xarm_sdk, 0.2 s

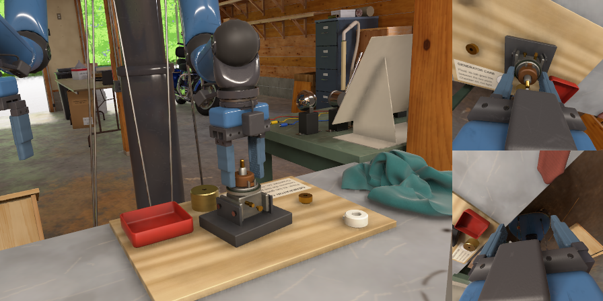R 545 -59 181, 0 0 -100, 0 -100 0, 94. L 481 349 109, 0 0 -100, 68 -73 0, 54. Base. Camera 1142 410 334, -96 -13 -26, -11 99 -6
right.set_servo_cartesian([545.2, -59.0, 180.9, 180.0, 0.0, 0.0])
right.set_gripper_position(850)
left.set_servo_cartesian([480.8, 349.0, 109.1, -179.9, -0.1, 43.2])
left.set_gripper_position(489)
base.move(0.0, 0.0, 0.0)

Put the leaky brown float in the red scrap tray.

right.set_servo_cartesian([545.3, -58.9, 180.9, 180.0, 0.0, 0.0])
left.set_servo_cartesian([480.8, 349.0, 109.3, -179.9, -0.2, 43.2])
left.set_gripper_position(299)
base.move(0.2, 0.1, 0.0)
